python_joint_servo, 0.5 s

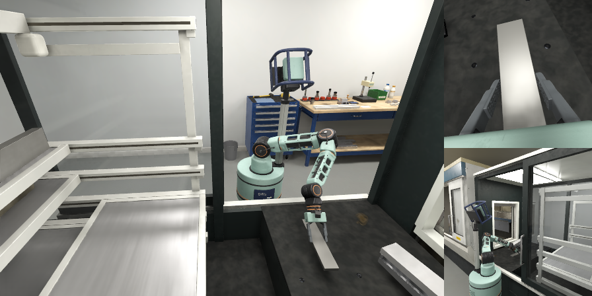R joints -64 70 -70 112 122 37 -68, 673 122 95, 69 -5 -72, -7 -100 0, 59. Torso joints 118. Camera 1385 -370 939, -90 6 -43, 7 100 -1
arm.servo_j([-1.121, 1.215, -1.227, 1.958, 2.132, 0.640, -1.187])
arm.gripper.move(0.059)
torso.move(0.118)

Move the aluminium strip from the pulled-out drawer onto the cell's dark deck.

arm.servo_j([-1.148, 1.373, -1.157, 1.906, 2.335, 0.657, -1.260])
arm.gripper.move(0.050)
